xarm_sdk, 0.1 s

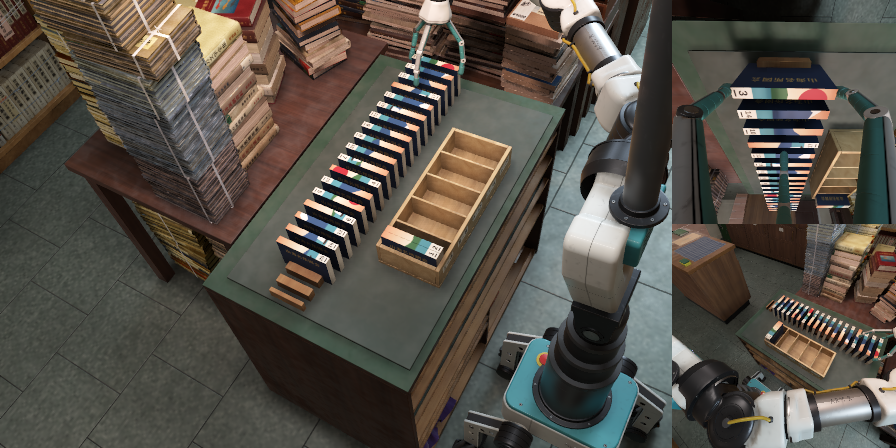R 652 -503 118, 0 30 -96, -87 47 15, 155, tips 0 -89 200, 73 45 200, -66 38 203. Base. Camera -18 717 1397, 40 -42 -81, -84 -52 -15
arm.set_servo_cartesian([652.5, -503.0, 117.8, 171.3, 14.9, -120.7])
arm.set_gripper_position(753)
arm.move_thumb(0.0, -89.3, 200.3)
arm.move_index(73.1, 45.4, 200.3)
arm.move_middle(-66.0, 38.2, 202.7)
base.move(0.0, 0.0, 0.0)

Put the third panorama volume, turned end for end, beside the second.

arm.set_servo_cartesian([652.6, -502.8, 150.4, 171.4, 14.9, -120.7])
arm.set_gripper_position(669)
arm.move_thumb(0.0, -80.1, 202.1)
arm.move_index(65.1, 35.8, 202.2)
arm.move_middle(-63.6, 36.9, 202.6)
base.move(0.0, -0.1, 0.0)
